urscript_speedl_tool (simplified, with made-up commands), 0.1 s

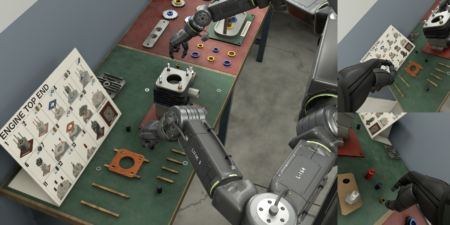R 43 1093 1334, 0 100 0, -99 0 -12, 16, tips 12 20 105, 12 59 106, 6 37 62, -8 34 55, -18 33 50. L -27 882 706, 0 100 -1, 80 0 -61, 0, tips 28 -65 79, 24 -92 102, 5 -34 54, -8 -32 49, -18 -32 46. Base. Camera 1954, 0 73 68, 100 -1 0

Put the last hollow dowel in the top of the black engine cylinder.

right: speedl(in_tool([0.001, -0.001, 0.011, 0.02, 0.03, -0.01]), a=5)
right: rq_move(205)
right: set_thumb([0.000, 0.000, 0.000])
right: set_index([0.000, 0.000, 0.000])
right: set_middle([0.000, 0.000, 0.000])
right: set_ring([0.000, 0.000, 0.000])
right: set_little([0.000, 0.000, 0.000])
left: speedl(in_tool([0.000, 0.000, 0.000, 0.00, 0.00, 0.00]), a=5)
left: rq_move(255)
left: set_thumb([0.000, 0.000, 0.000])
left: set_index([0.000, 0.000, 0.000])
left: set_middle([0.000, 0.000, 0.000])
left: set_ring([0.000, 0.000, 0.000])
left: set_little([0.000, 0.000, 0.000])
set_base([0.000, 0.000, 0.00])
